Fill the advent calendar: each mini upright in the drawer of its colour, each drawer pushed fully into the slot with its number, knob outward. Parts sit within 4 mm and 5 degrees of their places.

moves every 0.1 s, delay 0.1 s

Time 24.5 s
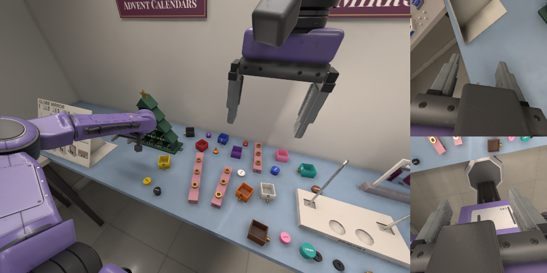C538 R522536304500600500593500462094e571515246 L403614384430568522571562534060e396550306

L560530463475521469500e477520487
L556532461477518465500e475528486
L550535460479516463500e473536484
L543538460482514463500e471546480
L532539462485511468500e472552478
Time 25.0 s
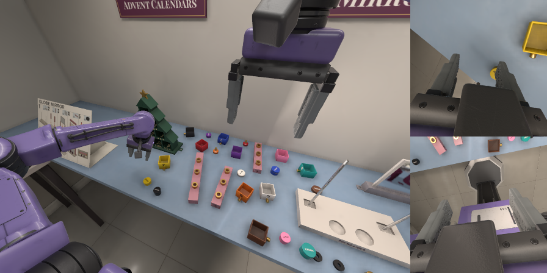C538 R522536304500600500593500462094e571515246 L425628368474596509596526497060e385561300

L520538466489508473500
L509533473493505482500
L500526481
L497517489499501496500
L497509494
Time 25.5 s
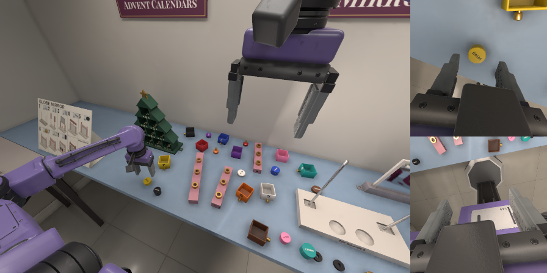C538 R522536304500600500593500462094e572515246 L430641357500600500599500488060e378580291

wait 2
L500500500
hold
L500501500
L500505500
L500511499
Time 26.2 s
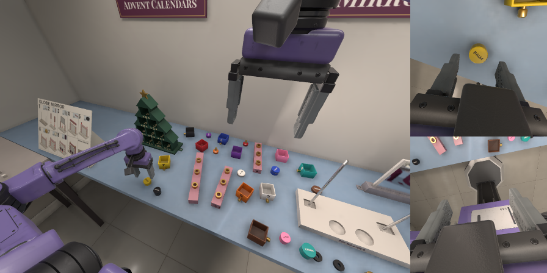C538 R522536304500600500593500462094e572515246 L429642357500600500599500488060e378582291

L500520499
L500525499
L500524499
L500518500
L500510500
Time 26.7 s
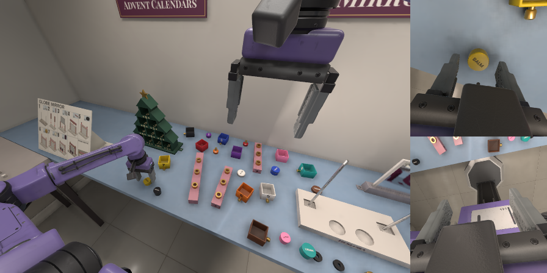C538 R522536304500600500593500462094e572515246 L429650356500600500599500488060e378581292

hold
hold
hold
L500499500500500500472
hold
